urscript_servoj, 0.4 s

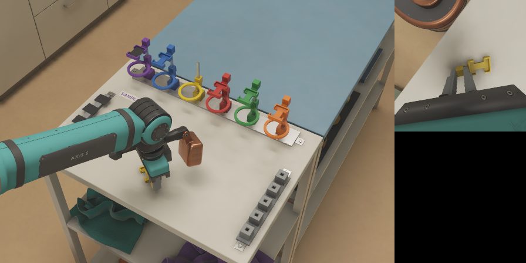R joints -4 -15 123 0 72 17, 486 27 25, 0 0 -100, 22 97 0, 16. Camera 101 -671 1089, 40 54 -74, 80 -60 -1
servoj([-0.0639, -0.2638, 2.1481, -0.0001, 1.2558, 0.2893])
rq_move(218)

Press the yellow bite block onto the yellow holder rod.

servoj([-0.1002, -0.2246, 2.0528, -0.0009, 1.3136, 0.1265])
rq_move(255)
